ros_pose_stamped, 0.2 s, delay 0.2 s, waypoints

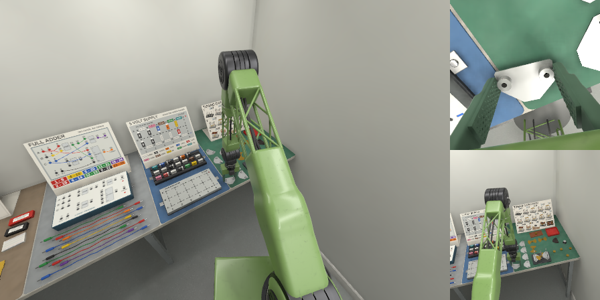R 696 149 14, 1 0 -100, 26 -97 0, 68. Base. Head -1 44. Camera 24 193 919, 72 -1 -69, -2 -100 0
pose: {position: {x: 0.6956, y: 0.1490, z: 0.0144}, orientation: {x: -0.991, y: -0.131, z: -0.003, w: 0.000}}
gripper: {position: 0.0682}
base: {forward: 0.0000, left: 0.0000, turn_left: 0.000}
head: {pan: -0.020, tilt: 0.760}

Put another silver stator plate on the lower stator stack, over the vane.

pose: {position: {x: 0.7144, y: 0.1217, z: 0.0648}, orientation: {x: -0.966, y: -0.257, z: 0.000, w: -0.001}}
gripper: {position: 0.0604}
base: {forward: 0.0002, left: -0.0002, turn_left: 0.000}
head: {pan: -0.023, tilt: 0.760}
